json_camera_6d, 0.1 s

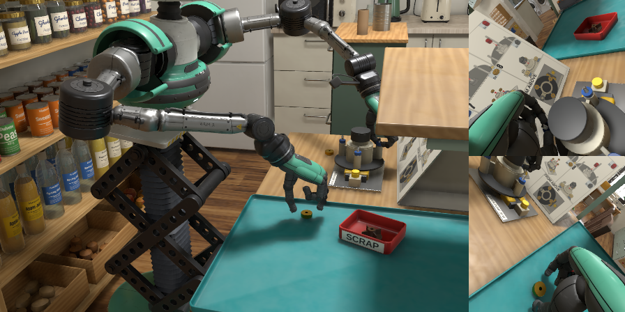R 159 108 1061, 5 92 38, 100 -7 5, 27, tips 15 17 125, 15 76 126, 6 44 74, -10 40 66, -21 39 59. L 380 -24 1260, 5 92 39, -51 -31 80, 4, tips 18 -33 106, 18 -59 108, 7 -45 63, -10 -43 56, -22 -42 50. Base. Camera 558, -5 -92 -39
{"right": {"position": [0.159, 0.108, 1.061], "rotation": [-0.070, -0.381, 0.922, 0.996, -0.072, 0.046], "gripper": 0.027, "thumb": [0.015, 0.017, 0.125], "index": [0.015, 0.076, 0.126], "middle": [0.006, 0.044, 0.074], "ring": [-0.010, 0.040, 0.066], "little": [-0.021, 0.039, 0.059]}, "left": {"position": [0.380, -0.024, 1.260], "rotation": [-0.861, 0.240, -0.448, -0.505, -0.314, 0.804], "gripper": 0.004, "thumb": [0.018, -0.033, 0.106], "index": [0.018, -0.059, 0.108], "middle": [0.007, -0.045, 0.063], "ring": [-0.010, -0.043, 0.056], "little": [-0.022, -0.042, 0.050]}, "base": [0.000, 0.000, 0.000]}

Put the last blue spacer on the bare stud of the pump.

{"right": {"position": [0.160, 0.121, 1.064], "rotation": [-0.069, -0.380, 0.922, 0.996, -0.072, 0.045], "gripper": 0.010, "thumb": [0.015, 0.030, 0.125], "index": [0.015, 0.063, 0.126], "middle": [0.005, 0.044, 0.074], "ring": [-0.010, 0.040, 0.065], "little": [-0.021, 0.039, 0.060]}, "left": {"position": [0.381, -0.023, 1.260], "rotation": [-0.865, 0.236, -0.442, -0.498, -0.317, 0.807], "gripper": 0.006, "thumb": [0.018, -0.031, 0.106], "index": [0.018, -0.060, 0.108], "middle": [0.007, -0.044, 0.063], "ring": [-0.010, -0.043, 0.056], "little": [-0.022, -0.042, 0.050]}, "base": [0.000, 0.000, 0.000]}
